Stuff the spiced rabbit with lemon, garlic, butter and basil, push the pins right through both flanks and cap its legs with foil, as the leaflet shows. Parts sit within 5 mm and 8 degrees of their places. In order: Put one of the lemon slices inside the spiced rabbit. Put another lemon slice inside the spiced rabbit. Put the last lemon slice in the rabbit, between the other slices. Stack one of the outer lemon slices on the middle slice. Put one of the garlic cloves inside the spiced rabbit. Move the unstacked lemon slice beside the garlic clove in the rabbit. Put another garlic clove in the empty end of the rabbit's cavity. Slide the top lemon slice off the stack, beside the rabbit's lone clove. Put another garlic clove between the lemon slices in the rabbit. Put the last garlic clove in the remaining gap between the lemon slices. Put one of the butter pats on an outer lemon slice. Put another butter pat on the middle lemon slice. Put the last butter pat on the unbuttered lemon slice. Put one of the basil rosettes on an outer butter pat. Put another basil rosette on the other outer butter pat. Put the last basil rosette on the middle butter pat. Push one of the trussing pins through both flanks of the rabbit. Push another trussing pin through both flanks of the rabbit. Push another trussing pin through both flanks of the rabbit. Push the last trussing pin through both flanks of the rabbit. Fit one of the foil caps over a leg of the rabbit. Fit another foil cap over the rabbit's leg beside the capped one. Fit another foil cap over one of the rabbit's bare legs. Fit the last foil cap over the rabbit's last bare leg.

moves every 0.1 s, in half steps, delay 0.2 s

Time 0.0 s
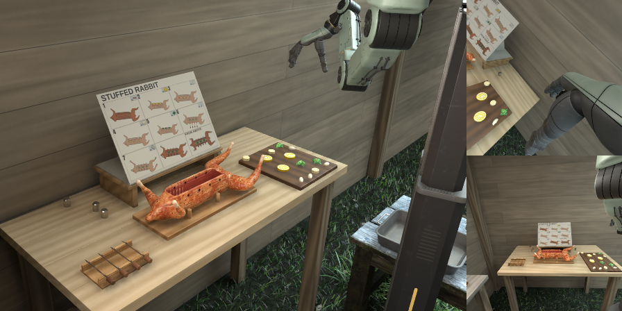C526 R581619712500600500408500539115t519487648i527625649m505626650r484626645e607604630

hold
Rm500498500
Ri497500500m500477498r500488501
Ri495500500m501448482r500451492
Ri493500499m502436455r502430465
Rm502454450r503440438
Rm502480464r504472445
Rm501495486
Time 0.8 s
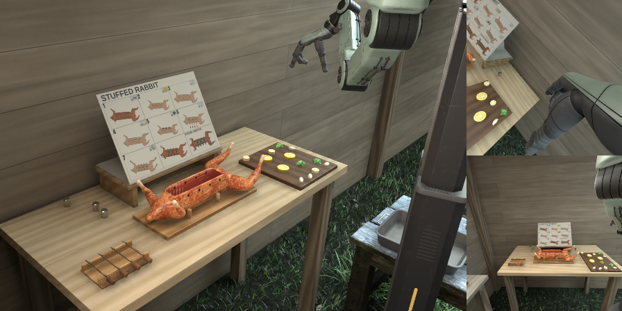C526 R581619712500600500408500539083t519487647i520622650m507558609r486554611e607604630

Rm500498492r500500491
Rm500500494
R500494500m500500496
R500480500e500482500
R500464500e500464500
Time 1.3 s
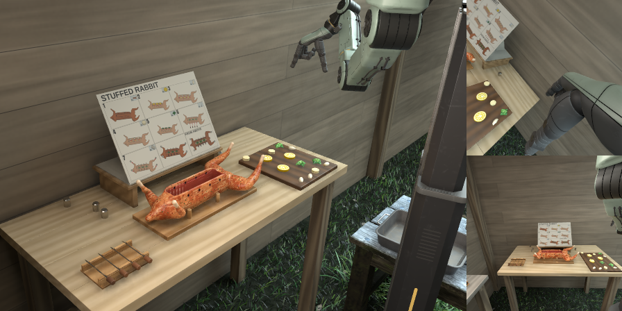C526 R581618712500600500408500539081t520487647i520621650m508553590r487548580e607603630

R499452498e500456500
R499452498e501456502
R500460500e500460500
R500476500e500468496
hold
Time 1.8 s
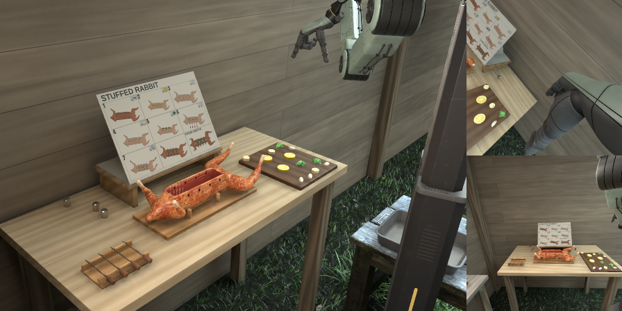C526 R581607712500600500408500539081t520487647i520621650m508553590r487548580e607592630

hold
hold
hold
hold
B502500501
B511500505
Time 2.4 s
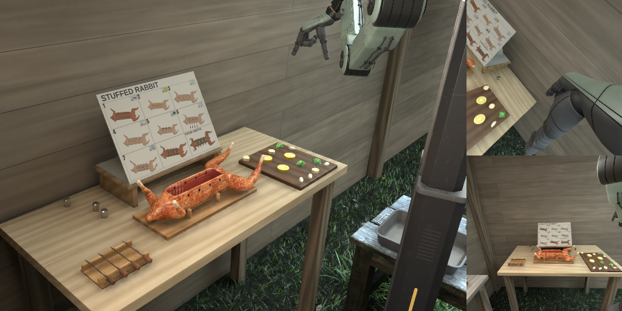C526 R581606712500600500408500539081t520487647i520621650m508553590r487548580e607591630

B525500512
B538501518
B545501522
B547501522
B543501520
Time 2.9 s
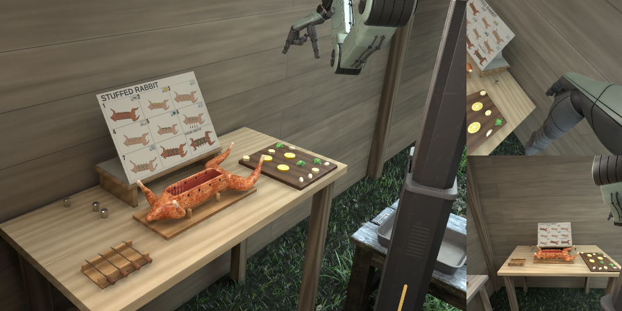C526 R563605714499600500406499535081t520487647i520621650m508553590r487548580e588591635

B534501516
B521500509
hold
hold
hold
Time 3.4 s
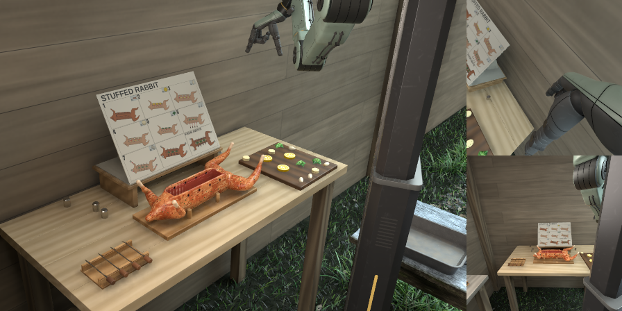C526 R534606717501600500404501529081t520487647i520621650m508553590r487548580e569590639

R502498499
hold
hold
hold
hold
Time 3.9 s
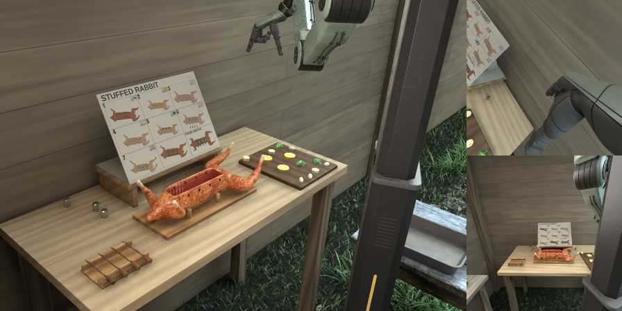C526 R535606717500600500404500530081t520487647i520621650m508553590r487548580e569590638

hold
E488498
E462494
E433489
E415486
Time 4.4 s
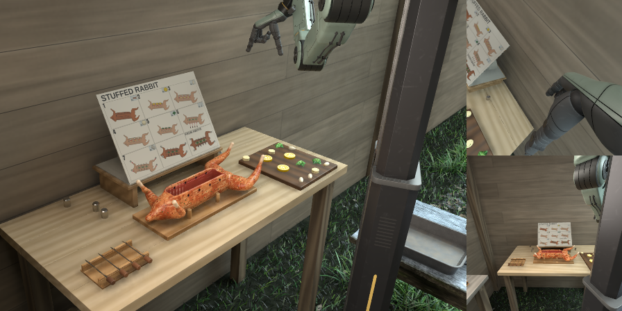C526 R535605717500600500404500529081t520487647i520621650m508553590r487548580e569590638

E418486
E442490
hold
hold
hold
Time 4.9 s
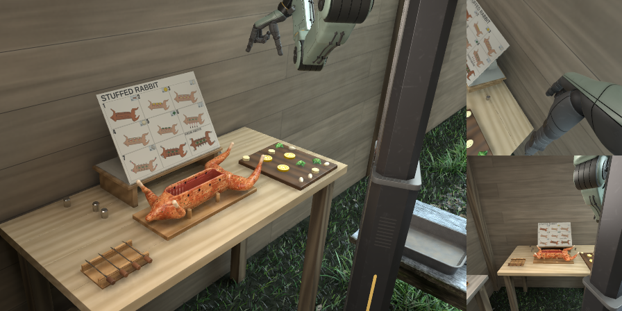C526 R535606717500600500404500529081t520487647i520621650m508553590r487548580e569590638

hold
hold
hold
R505518483t500501500i499500500
R512540464500498500500t500504501i500496500
R518558449500496500500t500507501i500493500
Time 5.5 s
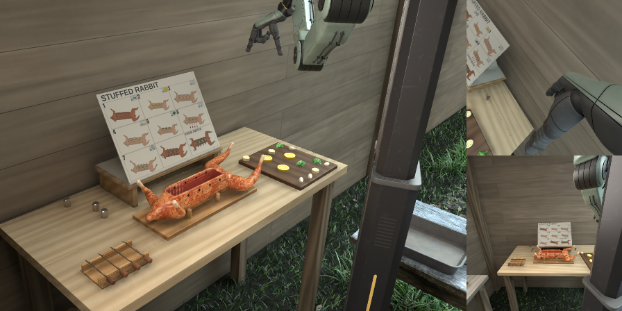C526 R535607716500600500404500529080t520487648i520620650m508553590r487548580e569592637

R524568440500496500500t500510501i500491500
R526576434497494500500t500511501i500491500
R526578431497492500500t500511500i500490500
R523578431497492500500t500511500i500489500
R525580433496494502500t500510500i500489500
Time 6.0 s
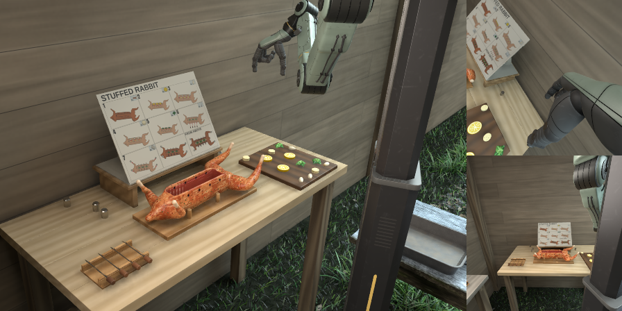C526 R542626699500600500403500525059t520501649i520607650m508553590r487548580e573610622

R523580434t500510500i500489500
R523578434497500500500t500510500i500489500
R525580433497502500500t500509500i500489500
R522580433496506502500t499509500i500489500
R521580434494508500500t500510500i500494500
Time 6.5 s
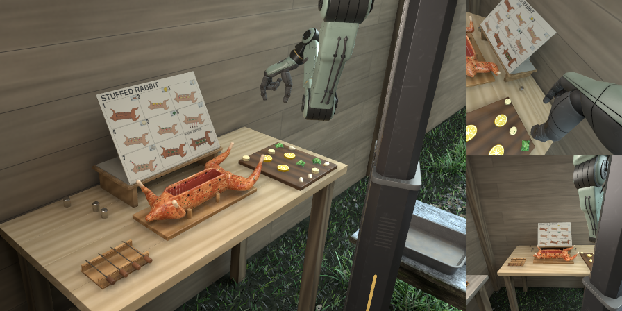C526 R548648681499600498403499523035t520517649i520589650m508553590r487548580e575624601

R523580434496510499500t500510500i500494500
R523580434497510500500t500502500i500498500
R523580434499510501500t501508498i502487497m500500498r500500498
R522578436499508501500t500501500i500498500m500500499r500500499
R521572440497508500500t500504500i500501500m500500501
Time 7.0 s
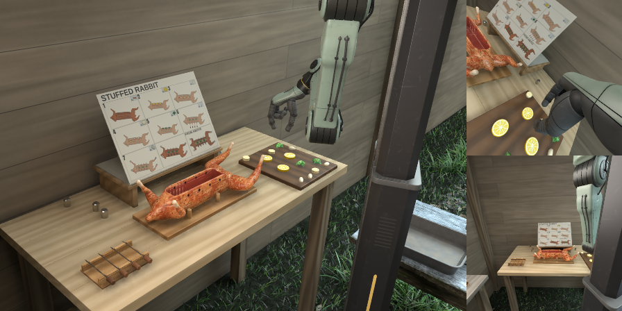C526 R555671662497600495405499532019t519528649i520579650m508552589r487548580e576633577

R514556453t501509498i501494498m500500499r500500499
R510540466499502499500t500502500i500502500m500500501r500500501
R505522483i499503501
hold
R501498501500500500500
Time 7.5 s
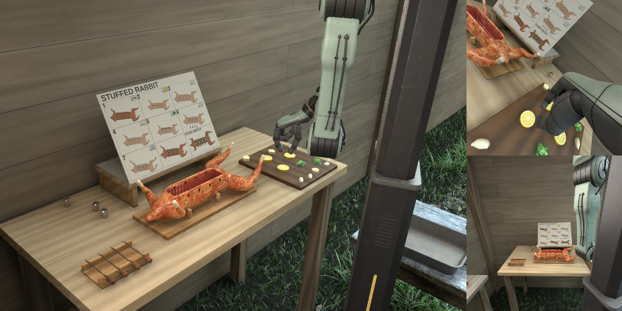C526 R558684651497600494407499536013t520533648i521578650m508552589r487548579e575635564

hold
R500500500
hold
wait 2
R497522494
R494546489
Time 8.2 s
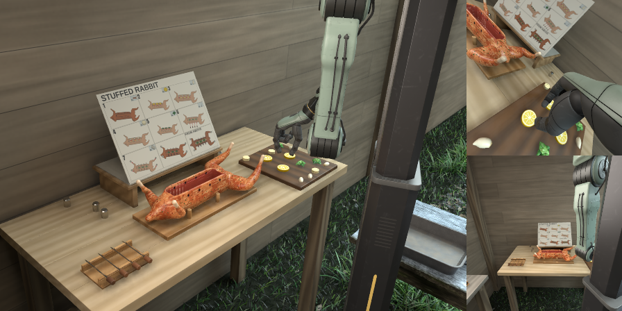C526 R558684651497600494407499536015t520532649i520580650m508552590r487548580e575635564

R494552489
R497544492
R498526496
hold
hold
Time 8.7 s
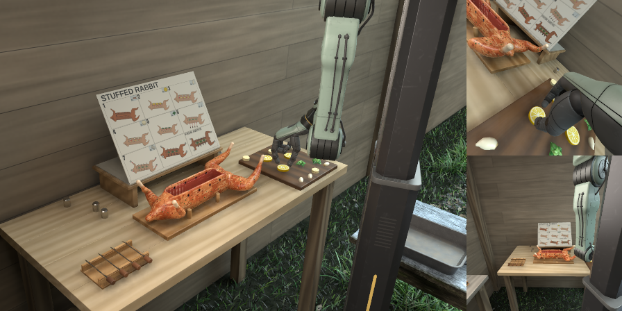C526 R557695649497600493407499536015t520532649i520580650m508552590r487548580e574635562

hold
R500502500
R500506500
R500506500
R500506500
R500508500
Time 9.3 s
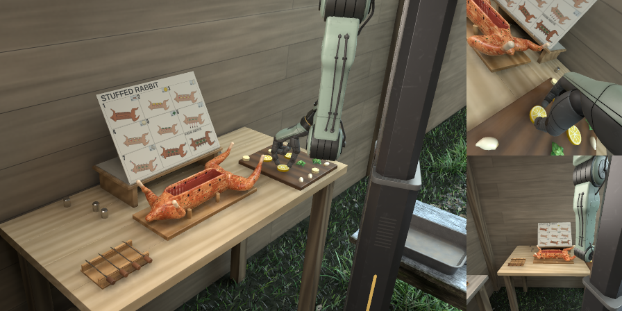C526 R557696649497600494407499536015t520532649i520580650m508552590r487548580e574635562

R500508500
R500508500
R500510500
R500500500
Rt499500500i500501500
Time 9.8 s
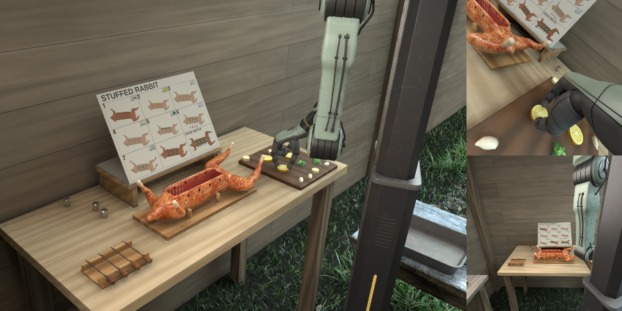C526 R557698649497600494407499536015t520532649i520580650m508552590r487548580e574635562

hold
hold
hold
hold
hold
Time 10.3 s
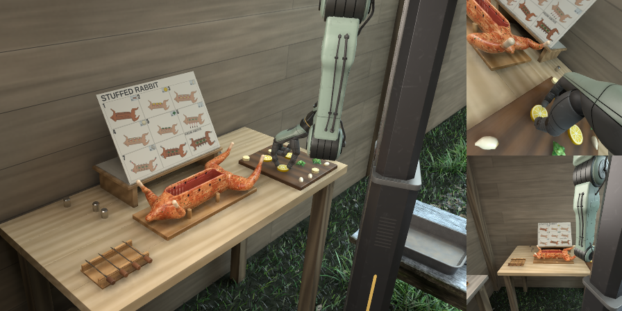C526 R557697649497600494407499536015t520532648i520580650m508552590r487548580e574635562

R499504499t500501500i500498500
Rt500504500i501495500
hold
Rt500505500i500494500
Rt500504500i500494500
R500504500t500499500i500494500
Rt500503499i500496499m500500499
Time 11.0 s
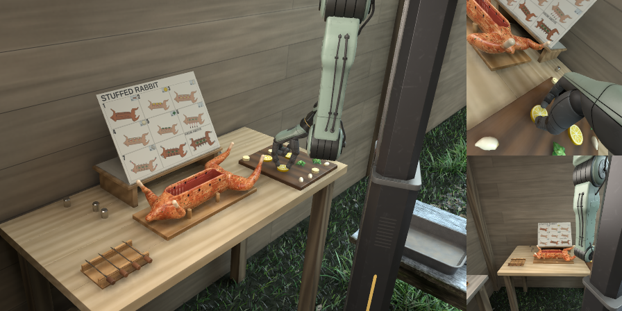C526 R557697649497600494407499536010t519535649i521576651m508552590r487548580e574635562

Rt500507498i501493497m500500497r500501497
Rt501508498m500499496r500500496
Ri501493498m500500496
Rm500500496r500500497
Rm500500496r500500497
hold
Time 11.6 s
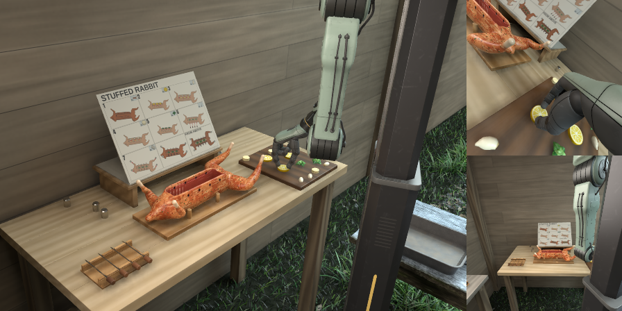C526 R557697649497600494407499536011t519534649i521575650m508552585r487548576e574635562

Rm500500496r500500497
R500502500
R501500499m500500497r500501497
R500492500m500501498
R499482499
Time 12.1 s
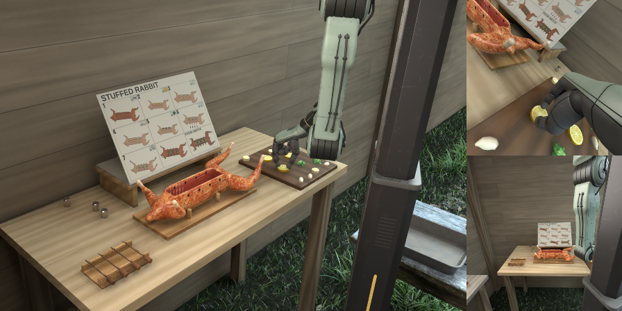C526 R557697649497600494407499536011t519534649i521575650m508553580r487549572e574635562

R493472496501492499500m500501499r500502499
R484468491501482499500t500506499i501495499
R467464480503472497500t500505499i500496499m500500501r500501501
R450462469501468496500m500499502r500499502
R435464458501466496500t500504499m500499503r500499502
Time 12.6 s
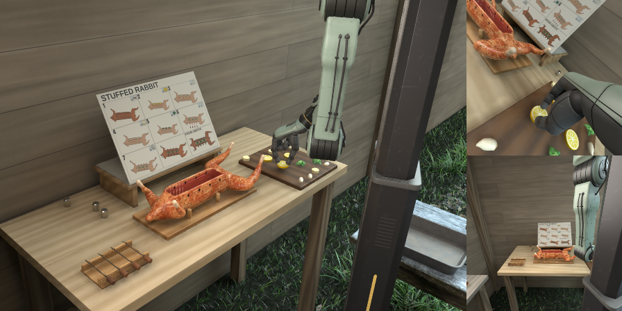C526 R555691647499600495404500527010t520535649i521574650m508554578r487551569e574635562

R426466450503464497500r500499502
R423468447501464499500
R423468444501464499500t500506499i501495498
R423468444501464499500i501494498m500500499r500500499
R425470443503464500500t500507498i501493498r500501498
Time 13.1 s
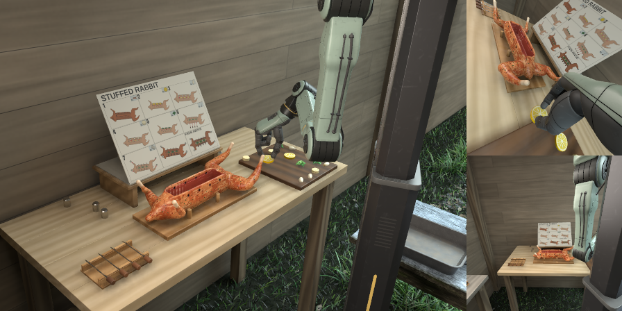C526 R536681635504600498400504494010t519535649i521575650m508553581r487550572e572636558

R426474441503464500500m500501498
R427478440503466500500m500501498r500501498
R427480437503466500500
R427484434501464501500
R427490434501464501500
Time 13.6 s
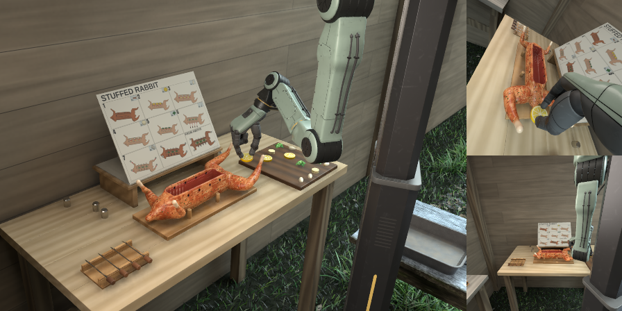C526 R516674619507600505408508461010t519535648i521575650m508554579r487551570e571636557

R429494436501464501500
R430502437501466501500
R435508441503470503500
R449510452503476503500
R465510467500482503500
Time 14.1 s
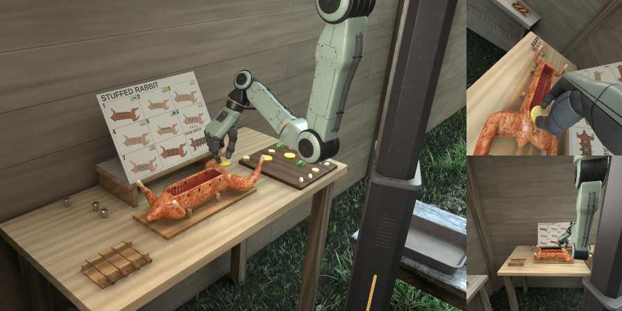C526 R496672601506599510427511433010t519535648i521575650m508554579r487551570e567635559

R481506485499490501500
R493502496
Rt501506499i501494499
Rt500504499i500496499m500499501r500500501
R501504499m500499502r500499502
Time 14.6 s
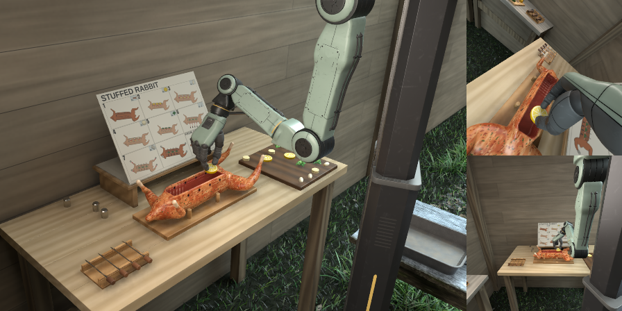C526 R489674595504599512435511425010t519535648i521575650m508554579r487551570e566635560

R501518499499500501500
R503534500m500500502r500499502
R503544500
R500544500501500501500
R499540499
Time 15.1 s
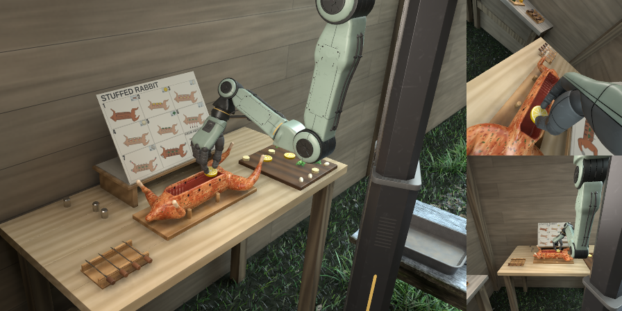C526 R490679595503599511435510425010t519535648i521575650m508553581r487550572e567635559

R500534500
R500526500t501505499i501495498
R500518500t501504500i501496499
Rt500503500i500498500m500500502r500500502
Rt500501500i500502500m500500506r500499505
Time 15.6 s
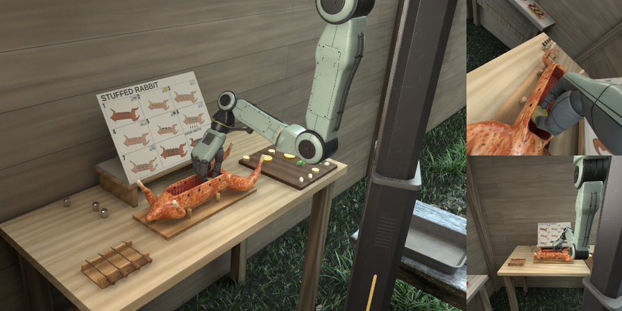C526 R490689595503599511435510425010t520535648i521575650m508553581r487550572e568636558

R500500500t500499500i499504500m499500506r500499506
Rt500498500m499500506r500499505
Rm500500503
Rm500500502
hold
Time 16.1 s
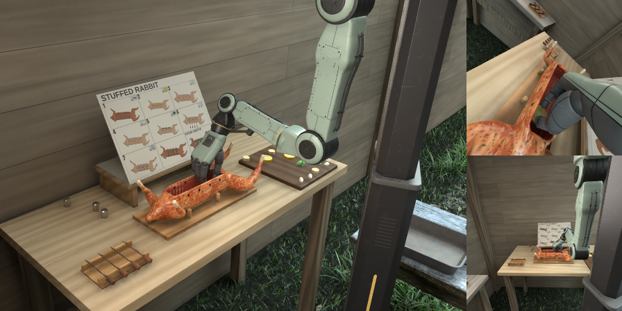C526 R490689595503599512435510425013t520534649i520579650m508552589r487548579e568636558

hold
R500482500
R501462499
R500444500
R503436506499502499500t500499500i500501500
R516446529496510499500
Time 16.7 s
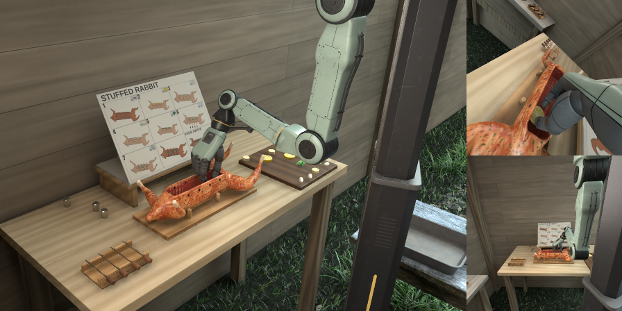C526 R490684595502599512434510425013t520533649i520579650m508552590r487548579e568636558

R531464554493520499500
R545482575493522499500t500499500
R552496585494520500500
R556506586496518499500
R556510586496518499500
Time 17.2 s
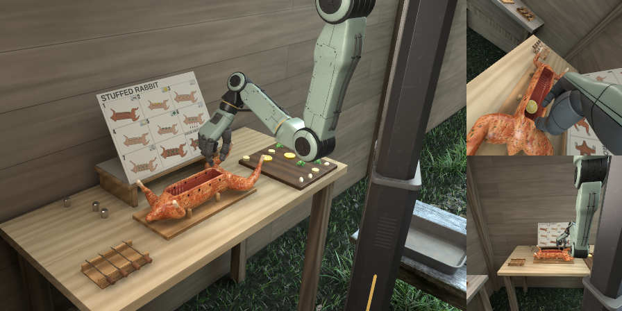C526 R498673608503600507425507434015t519532649i520580650m508553590r487548579e566635563

R555514585496516499500
R556514586497514497500
R558516585497512497500
R558518585497510500500
R559518583497510500500
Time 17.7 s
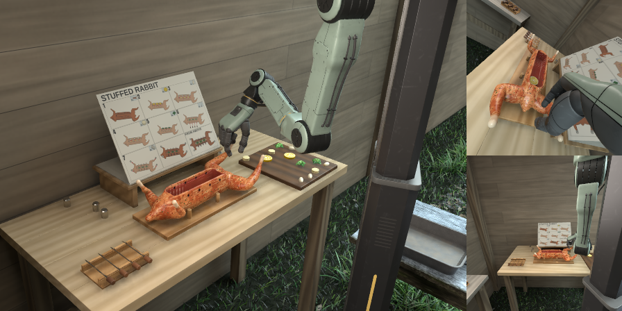C526 R513676631504600501415504447015t519532649i520580650m508553590r487548579e565633574

R559518583496508499500
R558518585496508499500
R558518585499508499500
R556516580499508499500
R550514572497506500500
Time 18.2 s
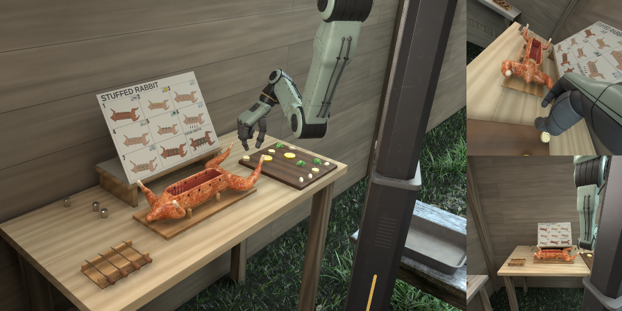C526 R530681654503600495411500454015t519532649i520580650m508553590r487548579e567628593

R540510557500506500500
R530508542500506500500
R516504521
hold
hold
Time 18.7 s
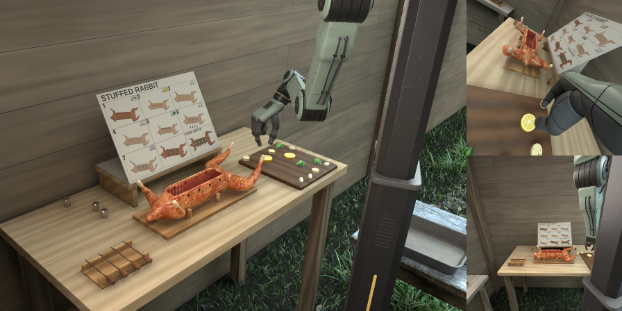C526 R541684670501600492409498460015t519532649i520580650m508553590r487548579e570621606

hold
R503522494
R505546489
R505552489
R503546494
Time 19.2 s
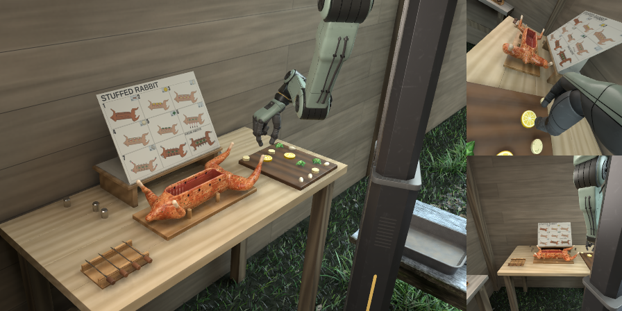C526 R542688669502600493409499459015t519532649i520580650m508553590r487548579e570622605

R500536497
R500524500
R500510500501500499500
R500504500
hold
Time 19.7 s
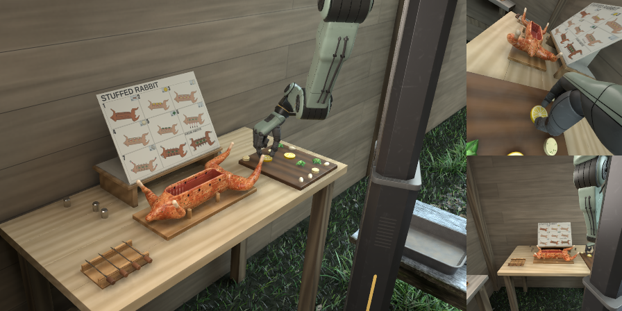C526 R542697668502600493409499459014t520533649i520580650m508553590r487548579e570621606

hold
Rt499503500i500496500
Rt500504500i501494500
Rt500505500i501494500
Rt500505500i501492500
Rt499500500i501493500
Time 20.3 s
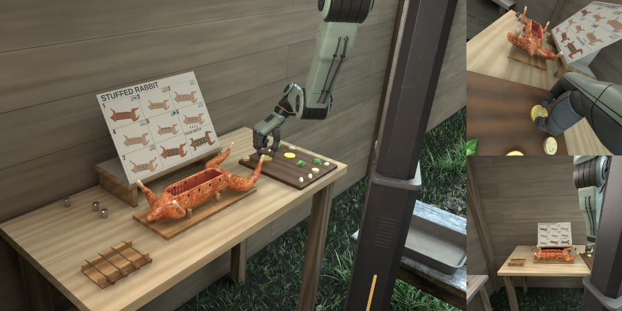C526 R542697668502600494409500459011t520534649i521578651m508553590r487548579e570621606

Rt500502499i500496499
Rt500506498i501493497m500500499r500500499
Rt501510498i501492497m500499496r500500496
hold
Rm500500496r500500496
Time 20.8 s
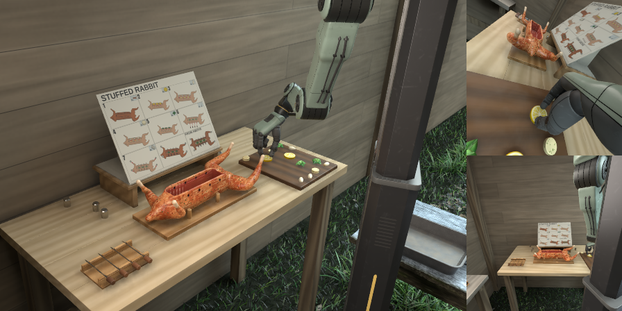C526 R542697668502600493409499459011t519534649i521575651m508553589r487548579e570621606

Rm500500496r500500497
Rm500500496r500500497
Rm500500496r500500497
hold
Rm500500497r500501498
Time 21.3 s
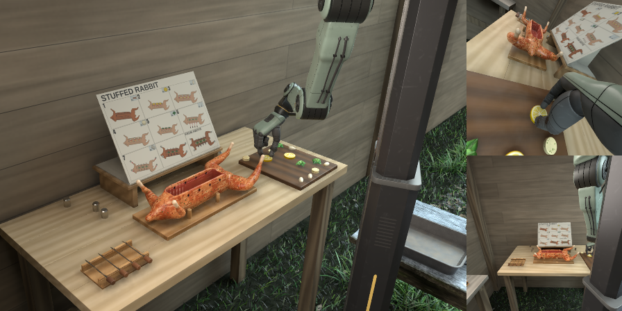C526 R542697668502600494409500459010t520534649i521575651m508552583r487548573e570621606

R500500497
R500494497m500501497r500501498
R497480494
R491464489501498501500t500508498r499502499
R479454472
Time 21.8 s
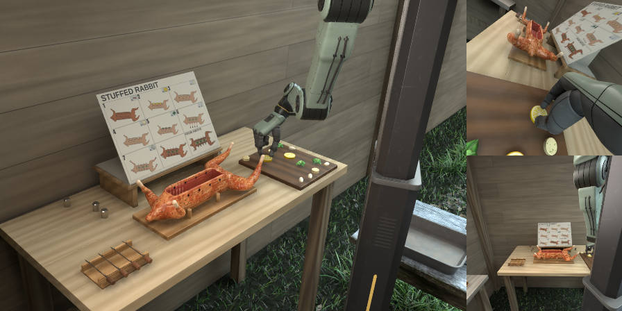C526 R542696668502600493409500459010t520535649i521574651m508553578r487549570e570622604

R462454450
R449458435499504499500
R441462425497506500500
R438464420
R438468417
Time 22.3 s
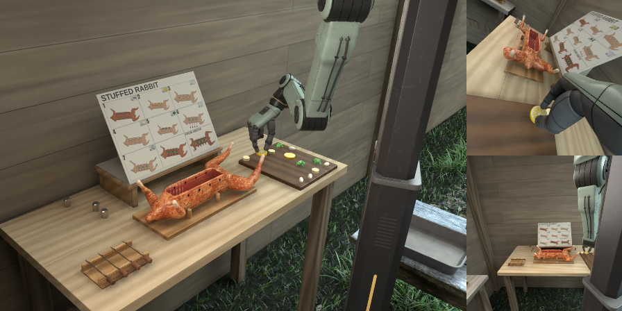C526 R533684656503600494408500460010t520535649i521574651m508553578r486551569e568629589

R437470416499496501500
R437472416499490501500
R437476416499486501500
R435478417499482504500
R437480416500480508500
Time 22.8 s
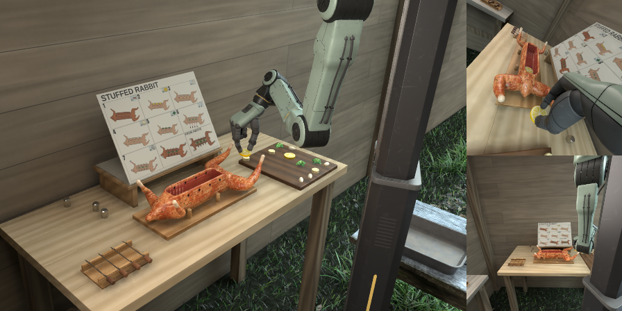C526 R515676633503600495410500457010t520535649i521574651m508553578r486551569e566634573

R438484414499480510500
R438488414499482510500
R437492413500484508500
R435496414500486508500
R435500414499488507500
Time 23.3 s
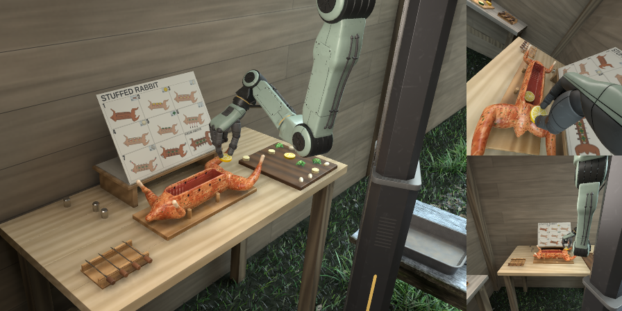C526 R498671610498600496419496441010t520535649i521574651m508553578r486551569e566635563

R435502414497488509500
R437504413497488509500
R438506414499488507500
R440508418500488508500
R448508429499488510500
